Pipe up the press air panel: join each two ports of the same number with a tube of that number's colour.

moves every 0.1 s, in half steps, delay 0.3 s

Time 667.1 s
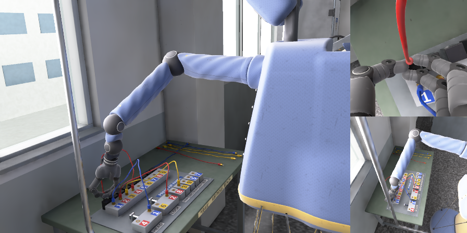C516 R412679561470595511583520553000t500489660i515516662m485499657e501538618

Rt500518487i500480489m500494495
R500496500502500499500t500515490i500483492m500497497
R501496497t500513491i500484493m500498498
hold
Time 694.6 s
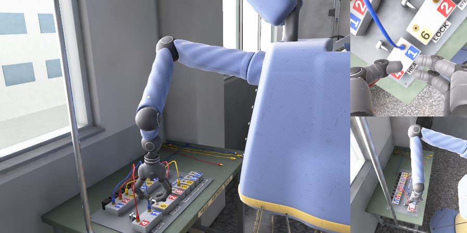C516 R474664528493599512600507503020t500478659i515521660m485520660e499516609

R559456570481496487500e617490614
R557468576486494488500e618492604
R560478584489492491500e625502599
R563492596490492495500e637512596
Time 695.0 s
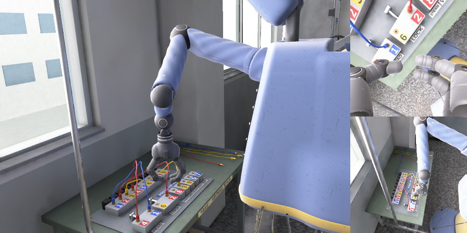C516 R489649539499600500600501506020t500478659i515521660m485521660e522509631

R564500606492492494500e641516588
R563506608496492495500e634518576
R561506609496492495500e635520563
R560506607497490497500e636520552
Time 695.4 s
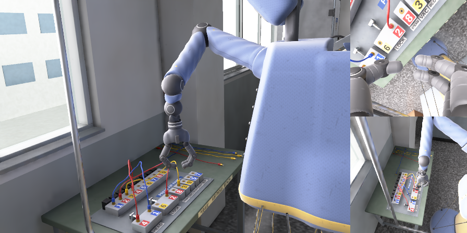C516 R503646559505600492599496512020t500478659i515521660m485521660e551510652

R560506607497490497500e635522544
R560506607498492494500e631526539
R561508609498492494500e627528530
R561508609499492496500e621522519
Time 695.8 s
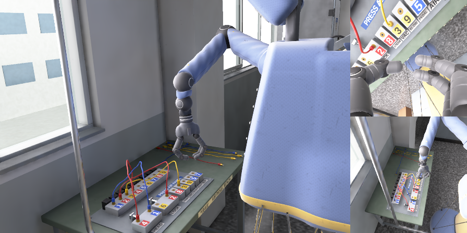C516 R517648585508599488598494519020t500478659i515521660m485521660e582515665

R559512609499490496500e609528512
R558518606498490494500e598548512
R556526606498492494500e588560508
R553536603498492494500e568548504
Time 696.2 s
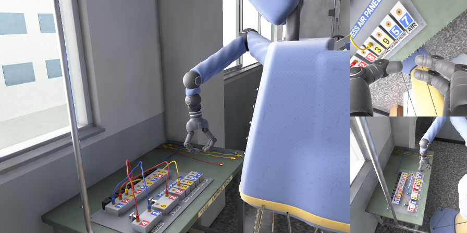C516 R531650609512598485596492526020t500478659i515521660m485521660e610521669

R552544601498490492500e547534502
R550550600498490492500e530526501
R549554598497492490500e515524502
R548556594495492489500e497520503
